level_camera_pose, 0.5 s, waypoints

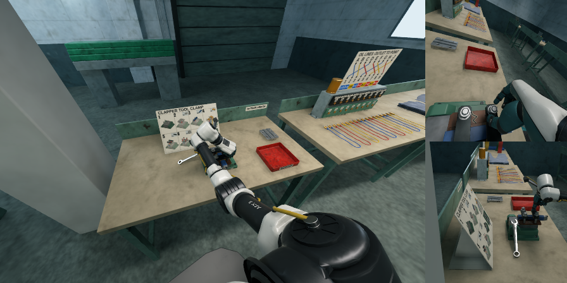R 89 577 577, 5 97 23, 98 0 -22, 14, tips 15 26 124, 15 68 125, 7 43 74, -10 40 66, -22 39 59. Base. Camera 1568, 0 65 76, 100 0 0
R522644394505597523598500478014t500500500i500500500m500500500r500500500l500500500 B500500500

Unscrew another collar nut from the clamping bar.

R522644394505597523598500479000t501512497i502487498m500500499r500500499
